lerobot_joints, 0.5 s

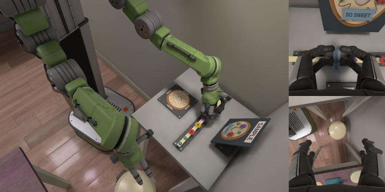R joints 17 -11 65 59 131 140 132, 509 -310 135, 10 5 -99, 93 -37 7, 126, tips 18 -74 147, 18 74 147, -18 74 147, -18 -74 147. L joints -9 14 39 38 23 -71 103, 703 83 48, 50 -14 -86, -25 -97 1, 10, tips 18 13 131, 18 -13 131, -18 -15 132, -18 15 132. Torso joints 746. Base. Camera 596 -430 775, -25 48 -84, 85 53 5
{"right_j1.pos": 17.1, "right_j2.pos": -10.9, "right_j3.pos": 65.1, "right_j4.pos": 59.2, "right_j5.pos": 130.8, "right_j6.pos": 139.6, "right_j7.pos": 132.4, "right_grip.pos": 100, "right_thumb_x.pos": 18.4, "right_thumb_y.pos": -73.8, "right_thumb_z.pos": 146.7, "right_index_x.pos": 18.4, "right_index_y.pos": 73.6, "right_index_z.pos": 146.7, "right_middle_x.pos": -18.4, "right_middle_y.pos": 73.6, "right_middle_z.pos": 146.7, "right_ring_x.pos": -18.4, "right_ring_y.pos": -73.6, "right_ring_z.pos": 146.7, "left_j1.pos": -9.2, "left_j2.pos": 14.0, "left_j3.pos": 38.6, "left_j4.pos": 38.3, "left_j5.pos": 23.1, "left_j6.pos": -70.6, "left_j7.pos": 103.5, "left_grip.pos": 8, "left_thumb_x.pos": 18.4, "left_thumb_y.pos": 13.2, "left_thumb_z.pos": 130.8, "left_index_x.pos": 18.4, "left_index_y.pos": -12.7, "left_index_z.pos": 130.8, "left_middle_x.pos": -18.4, "left_middle_y.pos": -14.9, "left_middle_z.pos": 131.5, "left_ring_x.pos": -18.4, "left_ring_y.pos": 15.1, "left_ring_z.pos": 131.5, "t1.pos": 746.0, "forward.pos": 0.0, "left.pos": 0.0, "turn_left.pos": 0.0}

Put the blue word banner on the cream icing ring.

{"right_j1.pos": 17.1, "right_j2.pos": -11.0, "right_j3.pos": 65.2, "right_j4.pos": 59.3, "right_j5.pos": 130.8, "right_j6.pos": 139.6, "right_j7.pos": 132.4, "right_grip.pos": 100, "right_thumb_x.pos": 18.4, "right_thumb_y.pos": -73.8, "right_thumb_z.pos": 146.7, "right_index_x.pos": 18.4, "right_index_y.pos": 73.6, "right_index_z.pos": 146.7, "right_middle_x.pos": -18.4, "right_middle_y.pos": 73.6, "right_middle_z.pos": 146.7, "right_ring_x.pos": -18.4, "right_ring_y.pos": -73.6, "right_ring_z.pos": 146.7, "left_j1.pos": -9.3, "left_j2.pos": 12.0, "left_j3.pos": 40.7, "left_j4.pos": 39.9, "left_j5.pos": 23.6, "left_j6.pos": -72.4, "left_j7.pos": 104.3, "left_grip.pos": 8, "left_thumb_x.pos": 18.4, "left_thumb_y.pos": 13.6, "left_thumb_z.pos": 130.3, "left_index_x.pos": 18.4, "left_index_y.pos": -13.0, "left_index_z.pos": 130.9, "left_middle_x.pos": -18.4, "left_middle_y.pos": -12.0, "left_middle_z.pos": 129.5, "left_ring_x.pos": -18.4, "left_ring_y.pos": 11.0, "left_ring_z.pos": 129.4, "t1.pos": 745.9, "forward.pos": -0.1, "left.pos": -0.1, "turn_left.pos": 0.0}
